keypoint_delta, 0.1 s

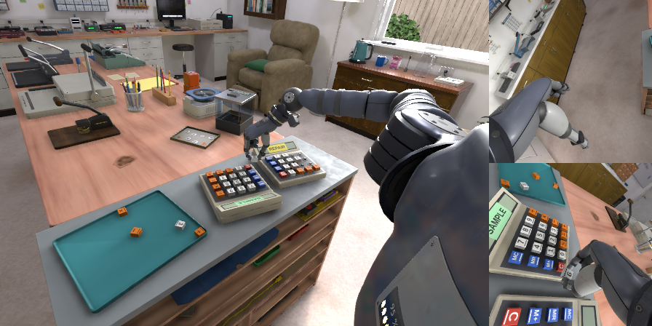R 60 459 743, 0 100 0, -100 0 -8, 7, tips 15 31 124, 15 61 125, 6 45 63, -10 43 56, -22 41 51. L -257 240 -25, 0 100 0, 98 0 -19, 96, tips 15 12 123, 21 -106 124, 4 -106 125, -13 -107 122, -28 -104 102. Base. Camera 534, 3 55 84, 100 -6 0

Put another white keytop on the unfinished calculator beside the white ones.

R541500526495500501510501499t501514496i502487496m500500500r500500500l501499500 L500500500 B500500500
